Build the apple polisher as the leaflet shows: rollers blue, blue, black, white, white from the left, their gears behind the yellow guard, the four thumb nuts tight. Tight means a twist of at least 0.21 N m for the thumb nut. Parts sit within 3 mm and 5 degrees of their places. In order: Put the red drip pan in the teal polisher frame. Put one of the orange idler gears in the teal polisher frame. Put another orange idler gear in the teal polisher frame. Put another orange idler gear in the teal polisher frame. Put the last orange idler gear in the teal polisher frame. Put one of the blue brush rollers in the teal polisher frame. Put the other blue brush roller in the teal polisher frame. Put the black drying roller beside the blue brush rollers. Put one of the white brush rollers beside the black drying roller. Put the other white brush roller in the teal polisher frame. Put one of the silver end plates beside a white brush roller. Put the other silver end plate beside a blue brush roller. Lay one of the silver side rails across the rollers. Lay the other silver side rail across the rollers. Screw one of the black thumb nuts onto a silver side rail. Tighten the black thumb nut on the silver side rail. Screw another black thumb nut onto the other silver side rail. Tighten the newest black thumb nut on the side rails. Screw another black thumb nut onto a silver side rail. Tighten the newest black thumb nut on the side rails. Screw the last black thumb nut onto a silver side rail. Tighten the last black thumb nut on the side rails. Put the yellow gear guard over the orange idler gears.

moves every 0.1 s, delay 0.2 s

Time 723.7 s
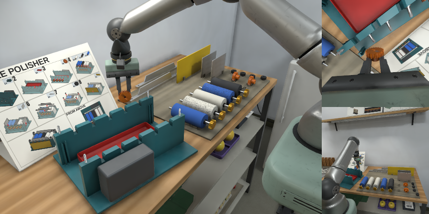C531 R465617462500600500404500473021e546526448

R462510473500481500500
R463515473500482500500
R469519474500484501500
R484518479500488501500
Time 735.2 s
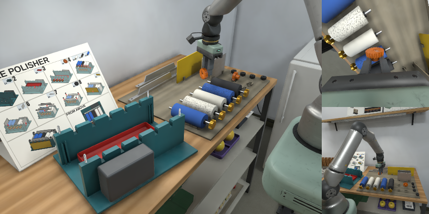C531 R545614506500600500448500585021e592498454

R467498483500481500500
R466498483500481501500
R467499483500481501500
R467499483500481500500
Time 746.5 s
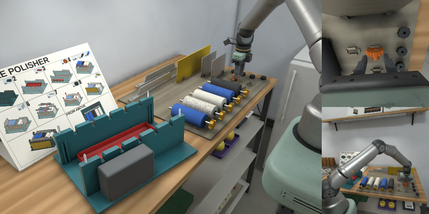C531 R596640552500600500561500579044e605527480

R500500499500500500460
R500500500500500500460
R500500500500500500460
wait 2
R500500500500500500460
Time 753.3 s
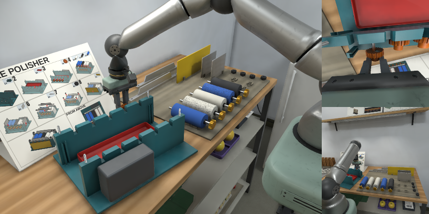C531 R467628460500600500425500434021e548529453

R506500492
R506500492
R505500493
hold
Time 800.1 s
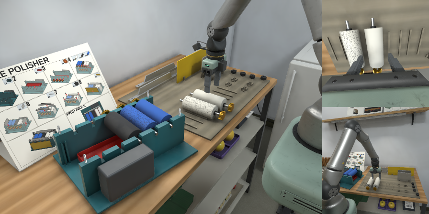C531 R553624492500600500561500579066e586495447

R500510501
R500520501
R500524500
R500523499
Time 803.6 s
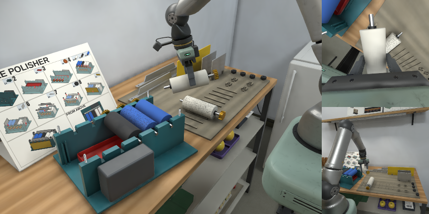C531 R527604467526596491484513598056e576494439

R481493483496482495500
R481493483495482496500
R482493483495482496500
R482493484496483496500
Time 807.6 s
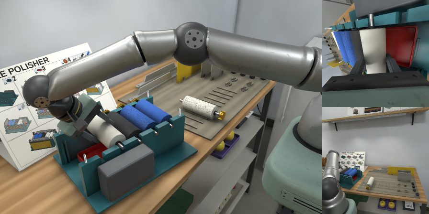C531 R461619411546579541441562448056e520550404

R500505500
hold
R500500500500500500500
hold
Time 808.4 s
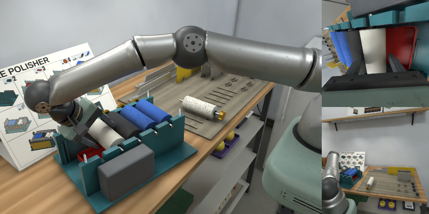C531 R461621411546579541441562448070e519551404

hold
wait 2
R494490495
R490478491500502500500
R493468492501507502500
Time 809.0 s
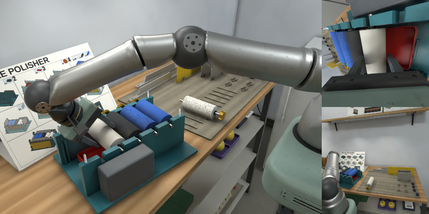C531 R460619410546579541441562448063e519552403

R501462499503513503500
R511465508504516504500e507475517
R520475514505518504500
R525484519505519504500
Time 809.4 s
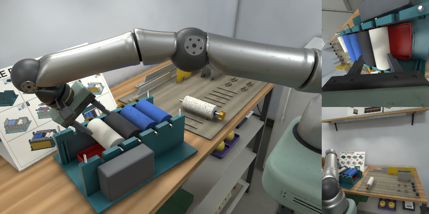C531 R460605409549580535430560461063e520548403

R525491518504518505500
R523495517504518505500
R522497516504518504504
R521499515504519504500
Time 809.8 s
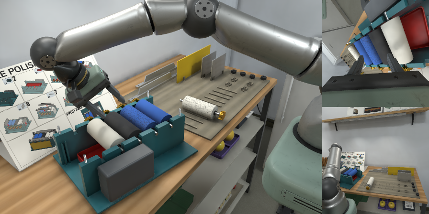C531 R471600418552581527419556487063e527533416

R521500515504519504500
R520500515504518504500
R518501514504518504500
R518502514504518505500
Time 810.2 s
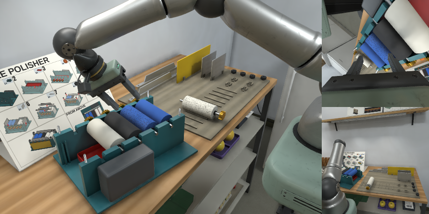C531 R480600424553583517415551514067e534524425

R518503514504518505500
R517503514504518505500
R517503513504518504500
R517503513504518504500
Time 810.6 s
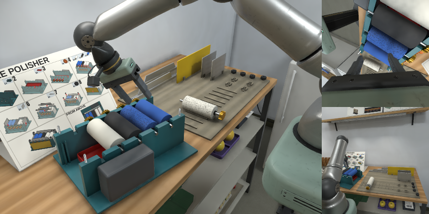C531 R488601430550586508419543540067e542516430

R516503513504518505500
R516503513504518505500
R516503513504518504500
R516504513504518504500
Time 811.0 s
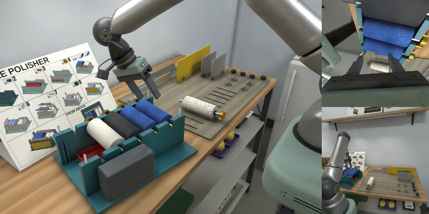C531 R495602436545589501431534564067e550510434

R516504513504518504500
R516504513504518505500
R515504514505518505500
R516504514504518504500e518490505
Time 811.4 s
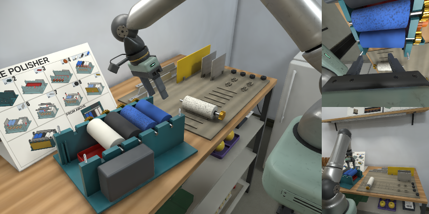C531 R502604442538592495449526582067e557504436

R516504514504518504500
R516504514504518505500
R516504514504518505500
R517504515504518504500
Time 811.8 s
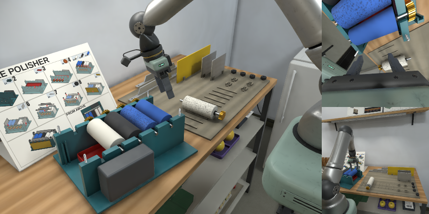C531 R509606448530595491473517595067e565499437

R517504515505518504500
R517505515505518505500
R518505516504518505500
R519505517504518504500
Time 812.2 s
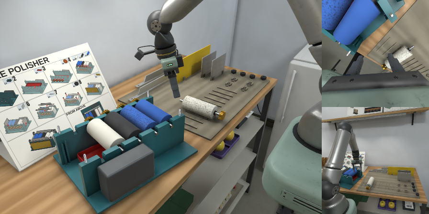C531 R516608455520598491499509600067e571495436

R519506517504518504500
R520507519505518505500
R521507520505518505500
R523508521504518504500
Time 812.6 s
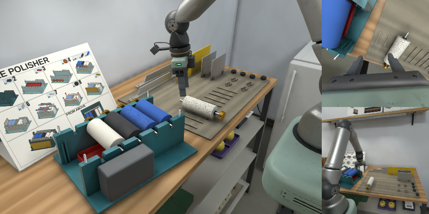C531 R525611463511599493527504596067e577492436

R525510523504518504500
R527514524504517505500
R527517523504516504500
R519521517503511502500
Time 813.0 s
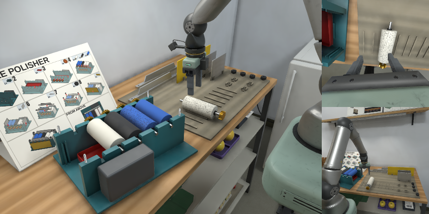C531 R536616473503600497552501586067e582490437

R509522508502506501500
R503515502
hold
hold
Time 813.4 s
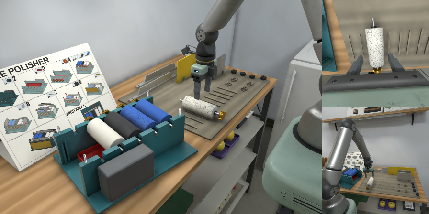C531 R541624477501600500561500579067e581493441

hold
R500510501
R501520501
R500524500
R500524499500500501500
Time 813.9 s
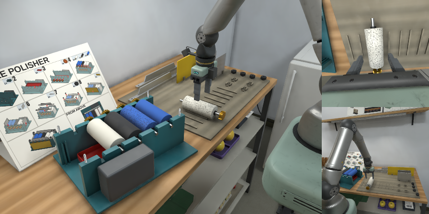C531 R541627478501600500561500579067e579495443

R500522500
R501519501
R500511500
hold
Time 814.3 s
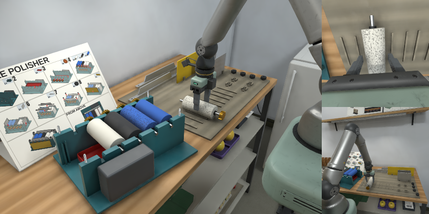C531 R541637478500600500561500579067e575500448

hold
R500500500500500500460
R500500500500500500460
R500500500500500500460
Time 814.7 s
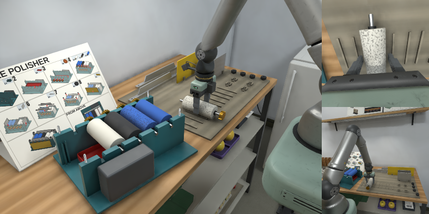C531 R541639478500600500561500579067e575501449

R500500500500500500490
R500500500500500500490
R500500500500500500490
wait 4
R500487500500499499500
R499474499499496499500
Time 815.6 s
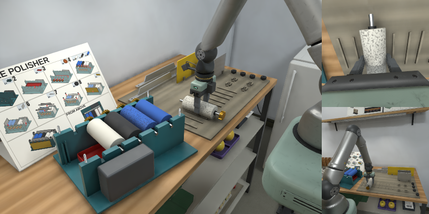C531 R541639477500600500561500579056e575501449

R495467496498491498500
R491466493497487496500
R488468491496484496500
R488472490496483496500
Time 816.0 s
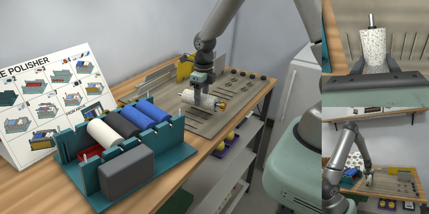C531 R539626476504600497551500586056e579495443

R488477490496483496500
R487478490496483496500
R488479490496483496500
R488479490496483496500
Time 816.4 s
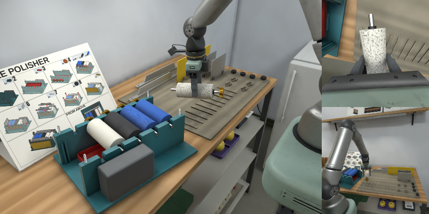C531 R534615471511599493527504596056e580492440

R487479490496484495500
R486478490496484495500e497501500
R485476489496484496500
R485476489496485497500
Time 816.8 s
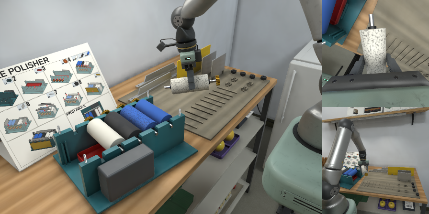C531 R528606467520598491502509600056e579492439

R485482488497488497500
R486489490498492498500
R492494495499496499500
hold
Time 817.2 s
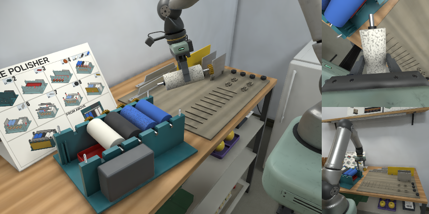C531 R522598462526596491484513598056e577492437

hold
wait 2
B500502500
B500509500
B500523500
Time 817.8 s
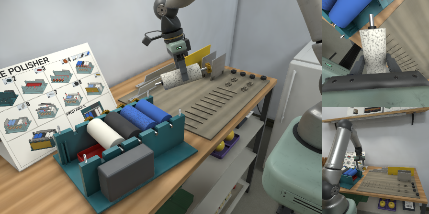C531 R521597462526596491483514598056e576493437

B500538500
B500549501
B500554501
B500553500
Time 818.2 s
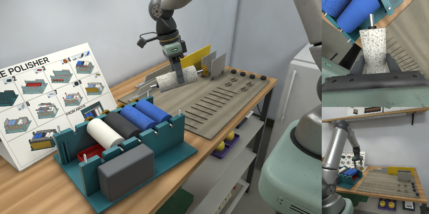C531 R514597452526596491483514598056e567493425

B500546500
B500534500
B500518500
hold
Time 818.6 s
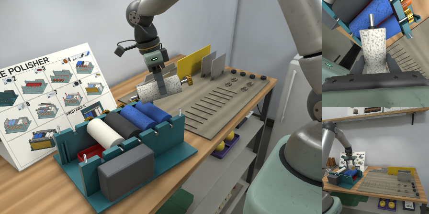C531 R500597434526596491483513598056e555493409

hold
hold
hold
hold
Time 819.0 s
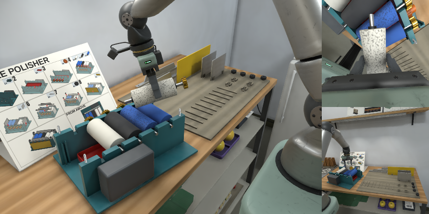C531 R499597433526596491483514598056e554493408

hold
R495493496499496499500
R490487493498491498500
R484489489497487497500
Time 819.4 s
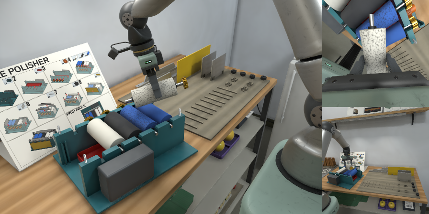C531 R498596432527596491481514597056e554493408

R481494487496485496500
R481499487496483495500
R483501488496483496500
R484501489496483496500
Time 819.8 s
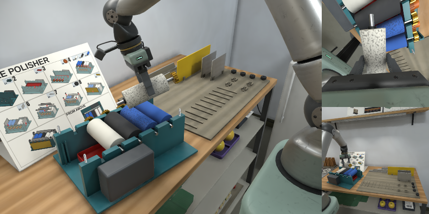C531 R491593427534594493461521589056e548496409

R485501489496483496500
R486502490496483496500
R487503491496483496500
R487502491496483495500
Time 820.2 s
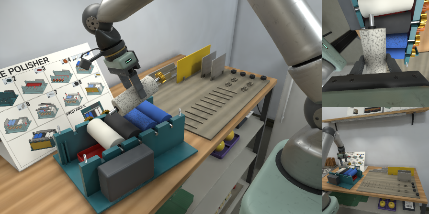C531 R484594422541591497441529575056e540501409

R487502491496483495500
R487503492496483496500
R487503492496483496500
R487502492496483496500
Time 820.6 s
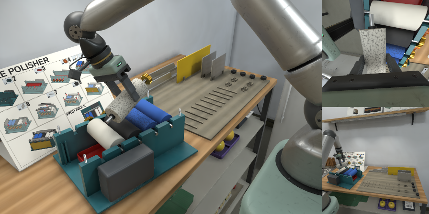C531 R479596418548588503426538555056e533507409

R488503492496482496500
R488503493496483496500
R487503493496483495500
R487503492496483495500
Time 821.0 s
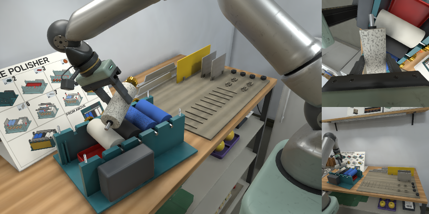C531 R473597415551585511417546531056e526512407

R487503491496483496500
R487503492496482496500
R487504493496482496500
R486505492496483496500
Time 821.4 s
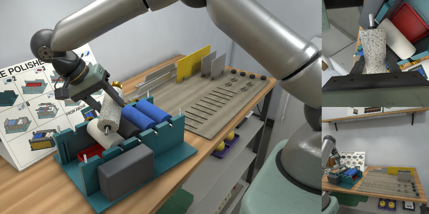C531 R467599411553582520415553505056e520518404

R485505491496483496500
R485506491496483495500
R484506491496483495500
R483507490496483496500
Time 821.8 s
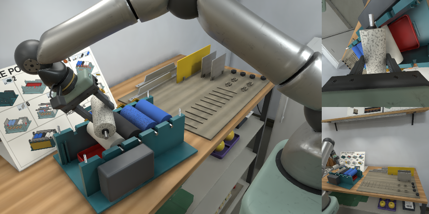C531 R461601408552580529421558480056e515523401

R483509490496483496500
R482513489496483496500e486519491
R482517489497485496500
R488519493498489498500
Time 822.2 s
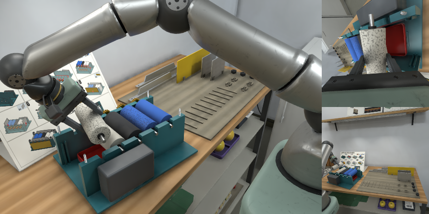C531 R453606403549579537434561457056e509530396

R495519497499494499500
R499512500
R499504499499499500500
hold
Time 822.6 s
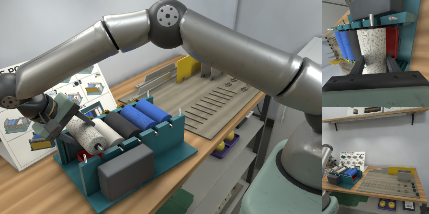C531 R450613401547579541440562449056e506536394

R500498500500500500500
R500500500
R500504500
R500508500500500499500
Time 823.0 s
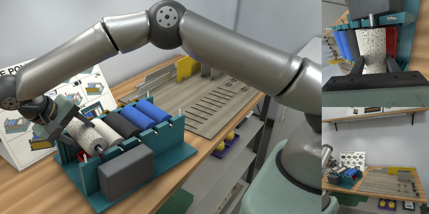C531 R450613401546579541441561448056e506536394

R500509500
R500508500
R500508500
R500508500
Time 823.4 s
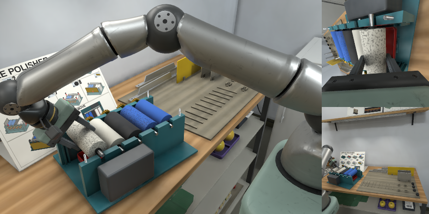C531 R450617401547579540441562448056e505538394

R500508500
R500508499
R500505499
hold
